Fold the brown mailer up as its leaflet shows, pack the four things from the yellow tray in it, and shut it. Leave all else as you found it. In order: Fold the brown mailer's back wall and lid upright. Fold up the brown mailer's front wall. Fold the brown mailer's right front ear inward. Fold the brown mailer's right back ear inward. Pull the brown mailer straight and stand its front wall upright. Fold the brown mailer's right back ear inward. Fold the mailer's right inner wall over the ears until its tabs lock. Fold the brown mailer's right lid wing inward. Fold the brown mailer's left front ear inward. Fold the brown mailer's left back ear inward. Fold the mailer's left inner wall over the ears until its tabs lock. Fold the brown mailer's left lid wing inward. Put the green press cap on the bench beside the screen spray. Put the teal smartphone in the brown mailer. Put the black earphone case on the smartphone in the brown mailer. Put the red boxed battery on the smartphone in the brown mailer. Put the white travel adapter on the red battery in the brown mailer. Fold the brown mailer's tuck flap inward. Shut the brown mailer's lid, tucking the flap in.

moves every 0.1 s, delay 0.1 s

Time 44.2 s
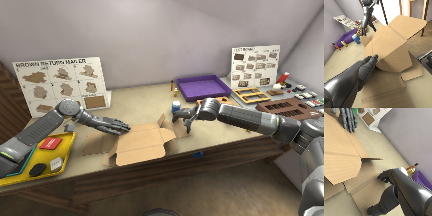C543 R527632355500600501435499576086t513497624i521598626m504599624r488599622l472598606e611574299 L436633335508598481407500463029t555396575i527358598m504346602r482355597l461377585e386586266

hold
Li490520516m502502502
hold
hold
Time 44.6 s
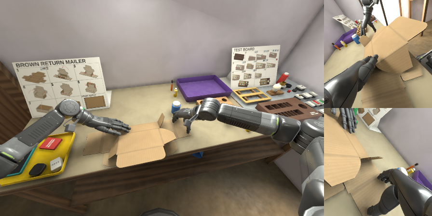C543 R527632355500600501435499576086t513497624i521598626m504599624r488599622l472598606e611574299 L436634335507598481407499463029t555396575i527358598m504346602r482355597l461377585e386585266

Li489519515
Lm503502502r501503503l499499500
hold
Li490518515r501502502l500501501
